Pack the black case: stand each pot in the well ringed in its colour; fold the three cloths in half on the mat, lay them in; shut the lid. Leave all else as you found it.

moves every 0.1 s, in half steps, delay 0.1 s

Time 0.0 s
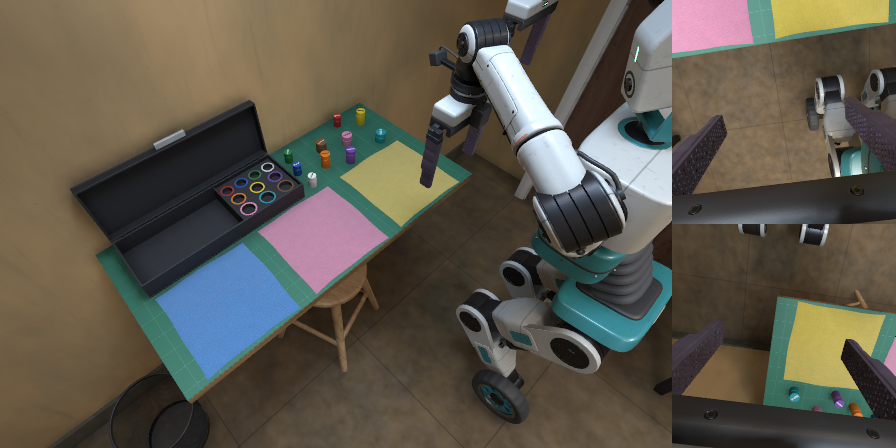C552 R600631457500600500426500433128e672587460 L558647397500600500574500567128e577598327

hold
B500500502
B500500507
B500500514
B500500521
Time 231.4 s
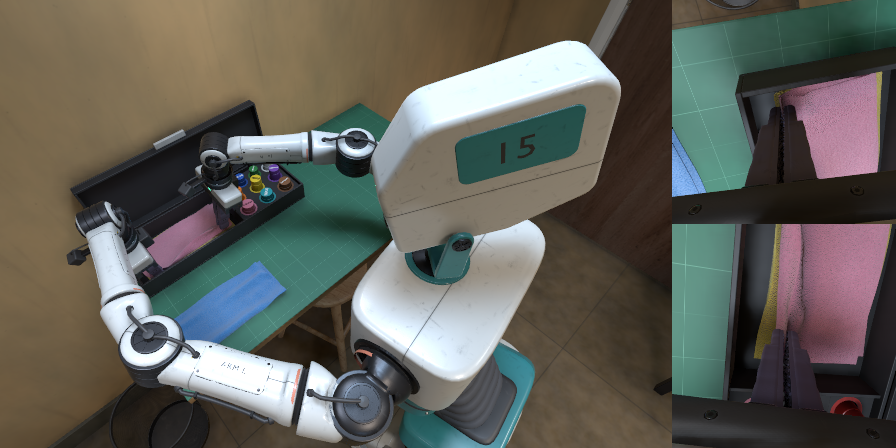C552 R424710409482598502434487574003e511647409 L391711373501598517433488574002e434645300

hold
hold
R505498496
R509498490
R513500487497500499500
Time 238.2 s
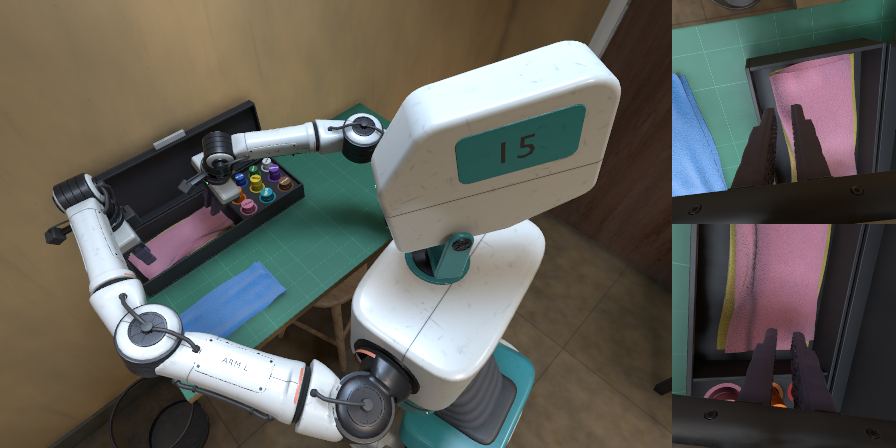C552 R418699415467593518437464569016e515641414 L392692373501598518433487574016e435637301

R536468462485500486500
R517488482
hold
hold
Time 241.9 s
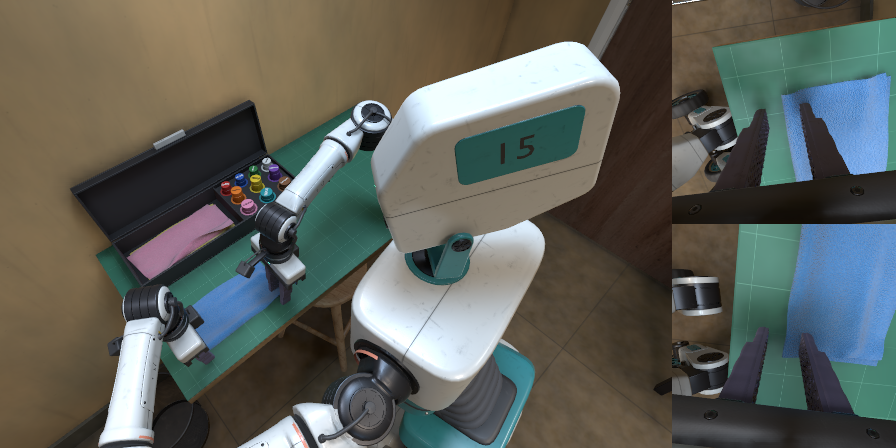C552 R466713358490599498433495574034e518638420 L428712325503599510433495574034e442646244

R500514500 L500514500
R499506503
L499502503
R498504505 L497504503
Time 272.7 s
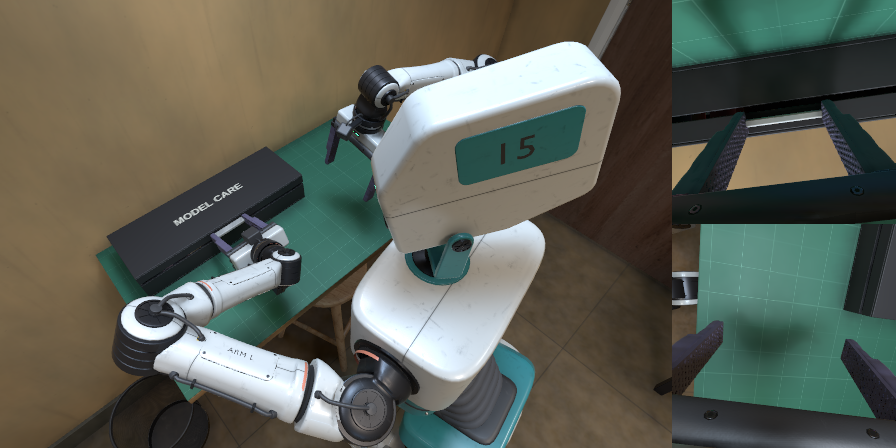C552 R507676417479598505434482573128e582631452 L434697398438540568426500433080e437631301

hold
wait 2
L499500503
L499502503
L499504503
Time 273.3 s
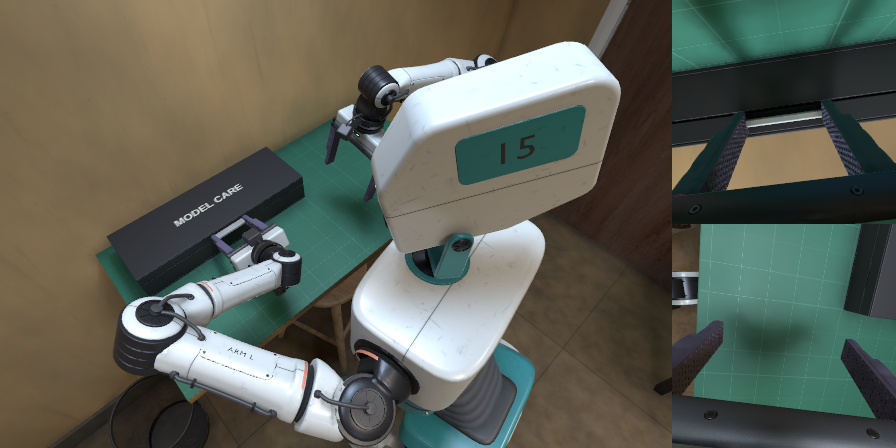C552 R507676417479598505434482573128e582631452 L434698398438540568426500433080e437632301

L499506503
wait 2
L499502503500500500540
L499502503500500500540
L499502503500500500540
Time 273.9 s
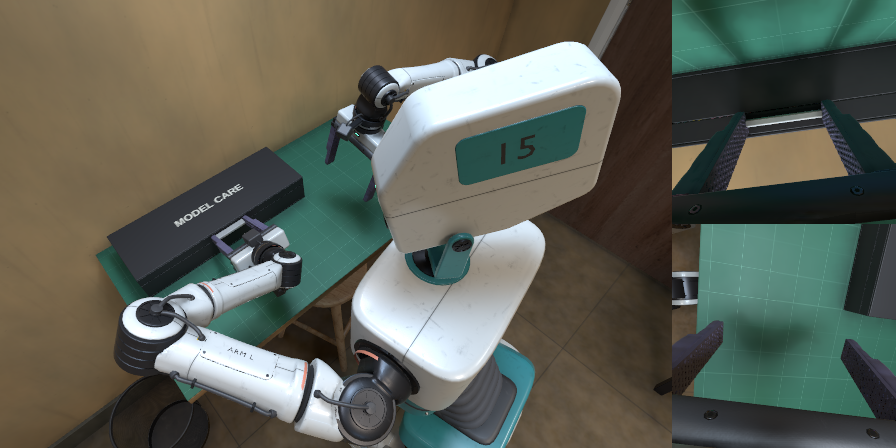C552 R507676417479598505434482573128e582631452 L434699398438539568426500433080e437633301

L499502503500500500540
L498500501500500500536
hold
hold
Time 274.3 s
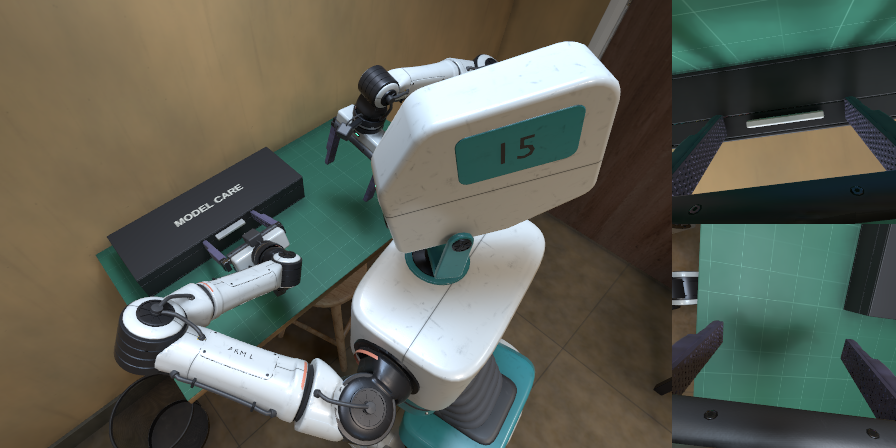C552 R507676417479598505434482573128e582631452 L434699398438539568426500433128e437633301

hold
L501498497
L506496494497500499500
L513488487494500496500
L519480481493500492500
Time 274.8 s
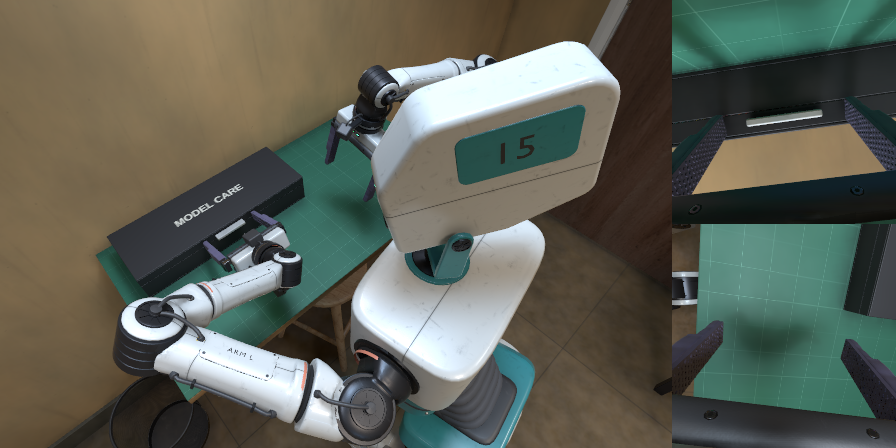C552 R507676417479598505434482573128e582631452 L434698397439541568426500433128e437632301

L521470474490500491500e509456471
L520458466485500488500e518438460
L520448459482500485500
L518444454482500483500
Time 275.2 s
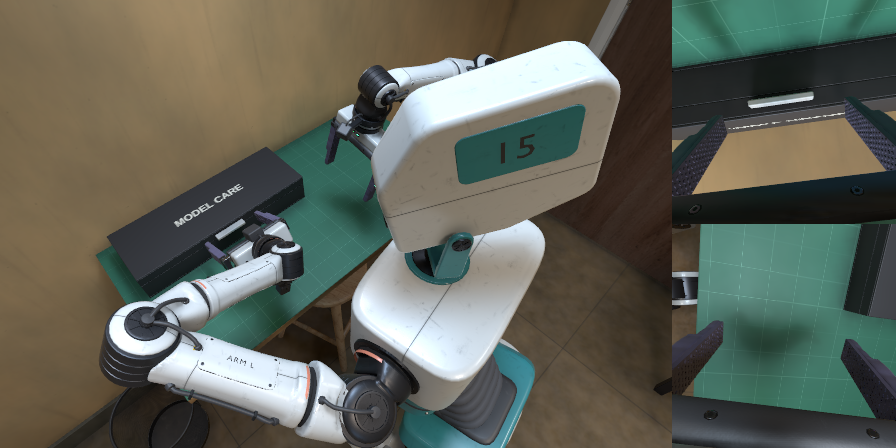C552 R507676417479598504434482573128e582631452 L439691390442551564426500433128e439623294

L514444455482500485500
L512446460482500485500
L510454467484500484500
L505464473487500487500
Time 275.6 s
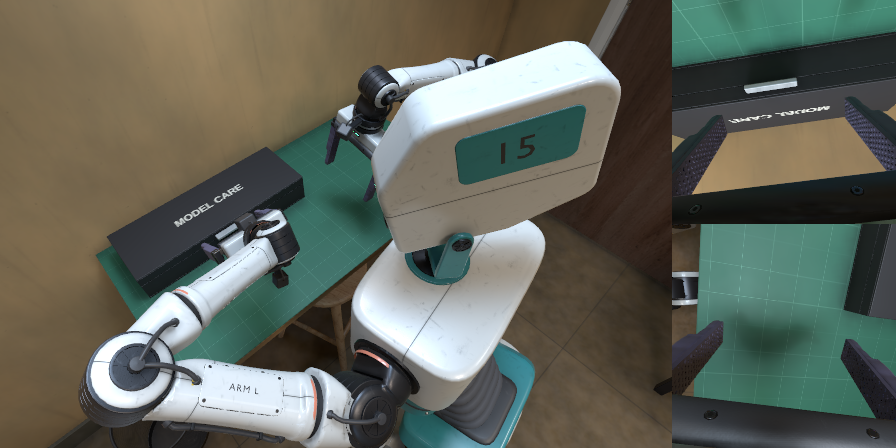C552 R507676417479598504434482573128e582631452 L442679381449565556426500433128e444613280

L502478482491500492500
hold
L500500500497498499500e505492502
Le505492502
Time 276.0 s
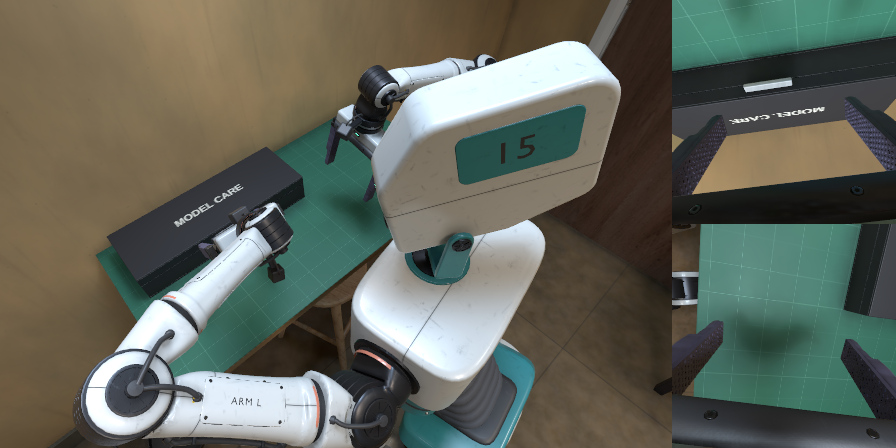C552 R507676417479598505434482573128e582631452 L443675378453571553426500433128e446611275

L500500500
hold
hold
hold
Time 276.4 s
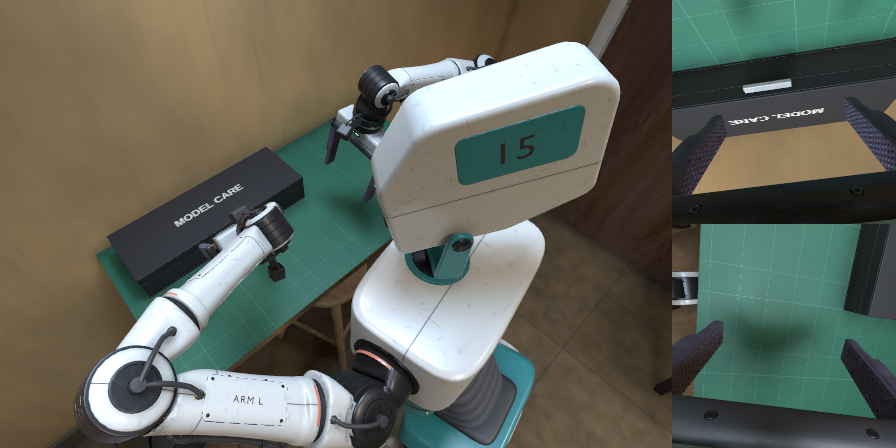C552 R507676417479598505434482573128e582631452 L443675378452571552426500433128e446610275

hold
hold
hold
hold
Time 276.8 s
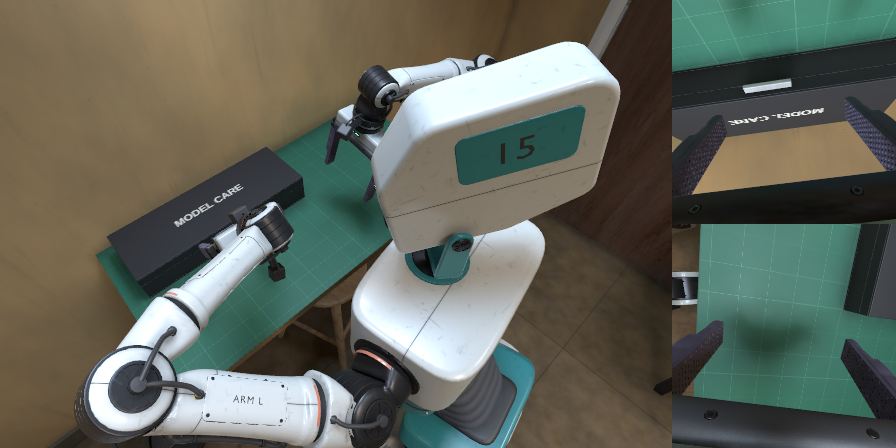C552 R507676417479598505434482573128e582631452 L443675378452571552426500433128e446610275

done
